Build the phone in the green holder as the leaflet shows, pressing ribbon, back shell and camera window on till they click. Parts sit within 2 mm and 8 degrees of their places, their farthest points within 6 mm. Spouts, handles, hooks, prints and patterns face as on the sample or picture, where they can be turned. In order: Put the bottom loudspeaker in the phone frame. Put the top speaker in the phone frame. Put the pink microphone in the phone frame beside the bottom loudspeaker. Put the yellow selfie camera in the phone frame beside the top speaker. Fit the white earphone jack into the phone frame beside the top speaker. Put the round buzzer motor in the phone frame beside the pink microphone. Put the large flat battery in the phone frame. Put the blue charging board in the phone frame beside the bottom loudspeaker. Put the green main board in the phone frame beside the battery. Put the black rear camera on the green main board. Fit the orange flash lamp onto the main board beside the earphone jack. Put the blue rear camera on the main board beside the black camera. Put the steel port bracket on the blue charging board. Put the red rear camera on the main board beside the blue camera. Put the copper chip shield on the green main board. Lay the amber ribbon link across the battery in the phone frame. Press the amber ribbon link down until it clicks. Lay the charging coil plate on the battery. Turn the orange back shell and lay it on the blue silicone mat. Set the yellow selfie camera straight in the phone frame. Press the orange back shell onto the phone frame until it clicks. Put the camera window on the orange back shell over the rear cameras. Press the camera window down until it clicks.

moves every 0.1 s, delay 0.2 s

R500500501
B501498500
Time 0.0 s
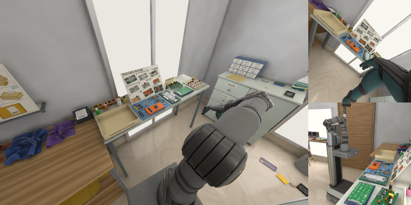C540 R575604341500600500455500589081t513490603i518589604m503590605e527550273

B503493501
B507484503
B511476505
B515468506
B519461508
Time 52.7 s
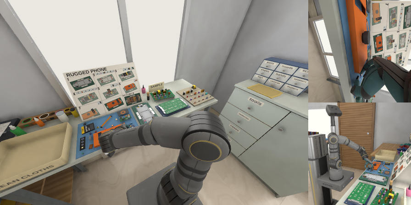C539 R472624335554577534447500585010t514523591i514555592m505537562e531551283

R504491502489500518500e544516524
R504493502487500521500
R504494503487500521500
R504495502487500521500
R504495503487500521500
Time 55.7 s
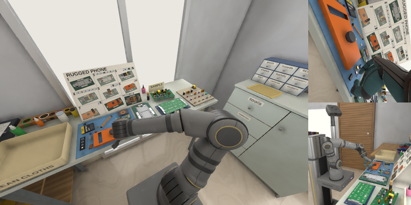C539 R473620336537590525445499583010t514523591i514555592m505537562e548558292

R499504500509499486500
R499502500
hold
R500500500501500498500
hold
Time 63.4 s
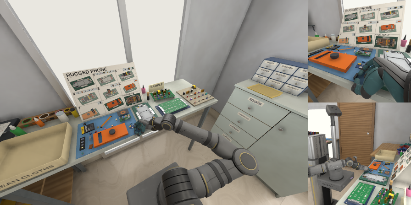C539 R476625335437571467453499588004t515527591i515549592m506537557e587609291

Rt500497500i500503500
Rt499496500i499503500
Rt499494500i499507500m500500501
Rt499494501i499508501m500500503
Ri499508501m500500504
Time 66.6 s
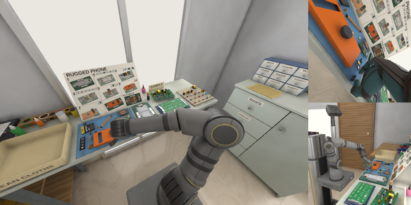C539 R476622335539591515463501593010t514523590i514556592m505536562e544556292

hold
hold
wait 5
R501505500500501500500
R502509500
R502511500
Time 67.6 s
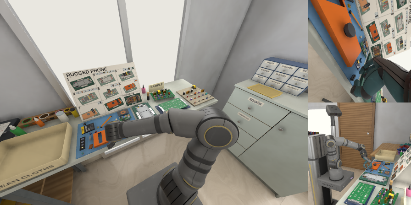C539 R476621335544588517463500593010t514523590i514556592m505536562e541555291

R502509501
R501505501
hold
hold
hold
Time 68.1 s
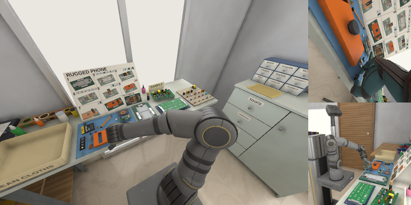C539 R476624335544588517464500593010t514523590i514556592m505536562e540555291

Rt500503500i500497500
Rt500505500i500495500
Ri501495500
Ri501494500
Rt500498500i500498499
Rt500499499i500498498m500500498
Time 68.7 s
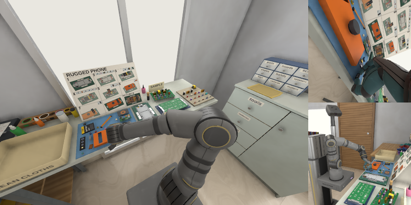C539 R476625335544588517464500593005t514527591i515553592m505536562e540555291

Rt501501498i501497498m500500497
Rt501503499
Ri500498500m500500497
hold
hold
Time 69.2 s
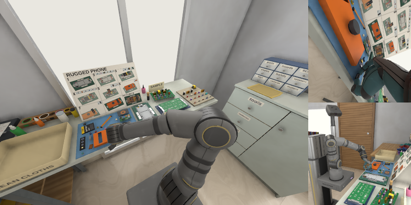C539 R476625335544588517464500593006t515525590i516551591m505536560e540555291

R500498500
R500496501
R500495501
R500496501500500501500
R501497501497499507500
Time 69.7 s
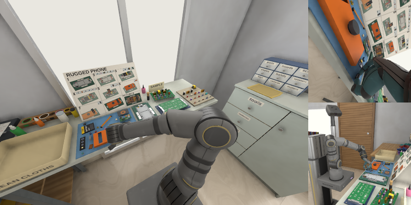C539 R476624335544588517464500593005t515526590i515551592m505536558e540555291

R501499501494499513500
R502500502492498519500
R503501502491498521500e542522510
R503501502490498522500
R502501502490498522500
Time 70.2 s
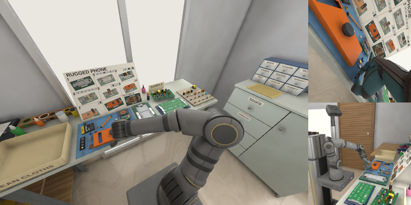C539 R476624335529595511462501593005t515526590i515551592m505536558e550560295

R502501502490498522500
R502501502490498522500
R502501502490498522500
R502501502490498522500
R502501502490498522500
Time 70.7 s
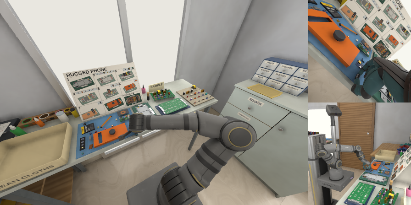C539 R476624335502600499460502592005t515526590i515551592m505536558e563569296

R502501502490498522500
R502501502490498522500
R502501502490498522500
R501502502490497522500
R501502502490498522500
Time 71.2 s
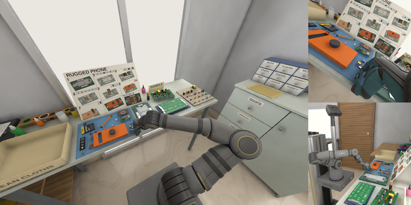C539 R476625335473595485457502590005t515526590i515551592m505536558e576583296

R501502502490498522500
R501502501491498520500
R501502501494498515500
R501503501
hold
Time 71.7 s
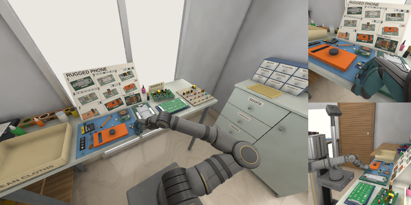C539 R475625335448581472454501589005t515526590i515551592m505536558e584599294

R500501501499500501500
hold
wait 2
Rt500501499i500499499
Rt500501500i500500501
Rt500499500i500501500
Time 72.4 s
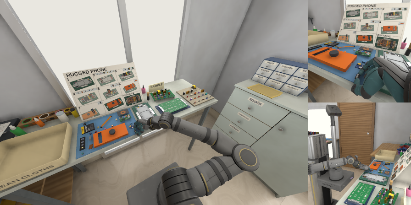C539 R475625336444577470453500588005t515526590i515551592m505536558e585604293

Rt500498500i500502500
Rt500497500i500503500
Rt499497500i499504500
Ri499504500
Rt500498500
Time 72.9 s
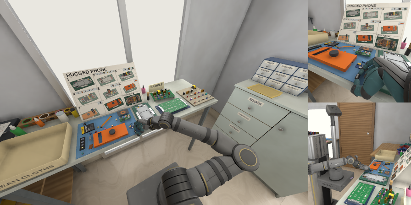C539 R475625336444577470453500588009t515523590i515553592m505536558e585604293

Ri499503500
Ri499502501
hold
Rt500502500
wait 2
R499499500501500497500i500499500m500500504
R499497500503501494500t500502499i501497499m500500503
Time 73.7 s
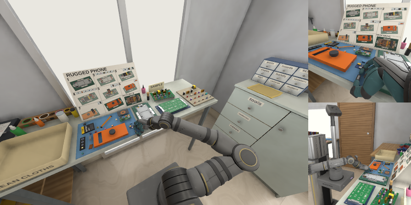C539 R475625336444577470453500588011t514523590i514556592m505536558e585604293

R498495500506501488500t500501500i500499500m500500504
R498494499508501484500
R497493499510501480500
R497493499511502478500i500501500
R498493500512502477500e477458506
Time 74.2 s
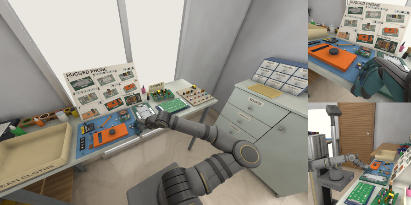C539 R475624335456587477454501589009t515524590i515555592m505536562e582594295

R498494500512502477500
R498494500511502477500
R498495500511502478500
R499496501510502480500
R501498501508501483500
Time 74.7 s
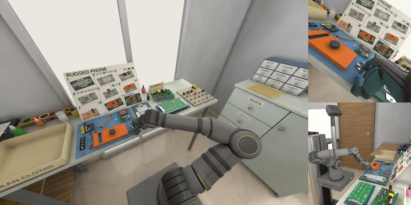C539 R476622336485599492457500590009t515524590i515555591m505536562e572578296

hold
R501499501
R500499501501500498500
hold
hold
